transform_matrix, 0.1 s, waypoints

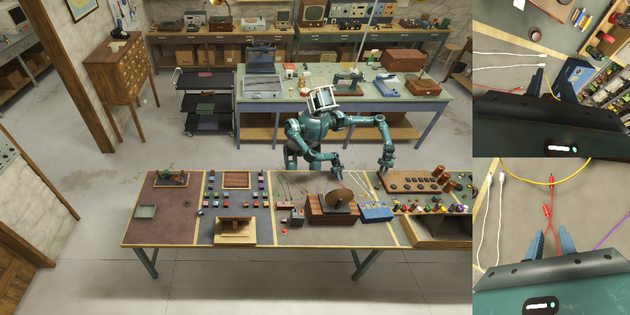R 431 113 856, 63 15 -76, 23 -97 0, 31. L 556 372 983, 40 -18 -90, 91 0 40, 31. Base. Camera 1551 -1059 2500, -69 16 -71, 25 97 -2
right matrix: 0.744 0.233 0.627 0.431 0.178 -0.972 0.151 0.113 0.644 0.000 -0.765 0.856; gripper: 0.031
left matrix: 0.070 0.915 0.398 0.556 0.984 0.002 -0.177 0.372 -0.163 0.404 -0.900 0.983; gripper: 0.031
base: 0.000 0.000 0.000

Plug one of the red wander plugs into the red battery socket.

right matrix: 0.746 0.231 0.624 0.438 0.174 -0.973 0.152 0.114 0.643 -0.005 -0.766 0.857
left matrix: 0.070 0.915 0.398 0.556 0.984 0.002 -0.177 0.373 -0.163 0.404 -0.900 0.983
base: 0.000 0.000 0.001
